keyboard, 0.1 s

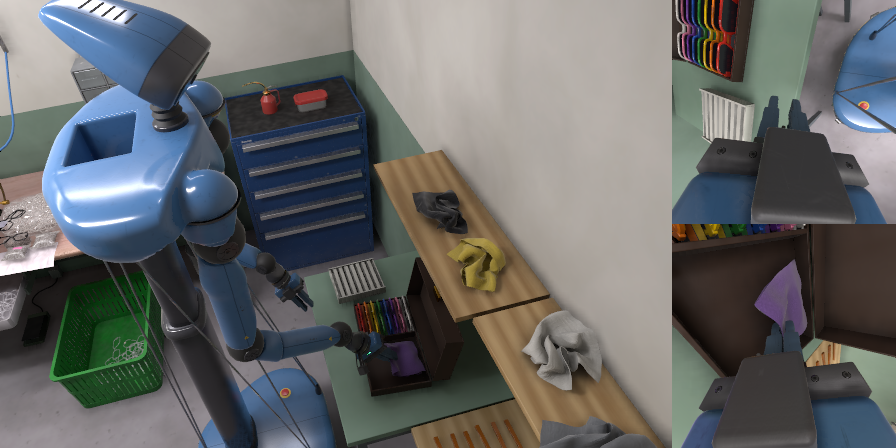R 48 1403 938, 69 72 8, 71 -70 8, 6. L -233 1384 1159, 56 81 -19, -83 52 -20, 18. Base. Camera 1463, -6 66 75, 100 9 0

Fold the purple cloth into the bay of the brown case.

R> a5 f5 l1 x4
